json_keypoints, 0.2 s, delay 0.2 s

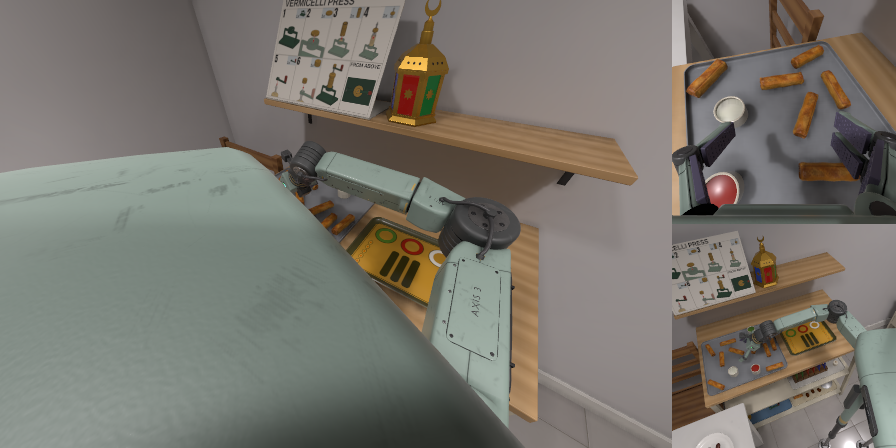R 402 676 95, 1 69 -72, 100 6 7, 114. Base. Head 58 42. Camera 200 71 514, 39 63 -67, 85 -53 0
{"arm": {"points": [400.7, 593.1, 181.6, 335.6, 672.2, 89.9, 469.0, 680.1, 100.0]}, "base": [0.0, 0.0, 0.000], "head": [1.014, 0.740]}

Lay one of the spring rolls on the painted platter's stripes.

{"arm": {"points": [409.5, 682.1, 152.8, 329.4, 754.5, 67.8, 458.8, 787.2, 79.3]}, "base": [-0.1, 0.2, 0.000]}
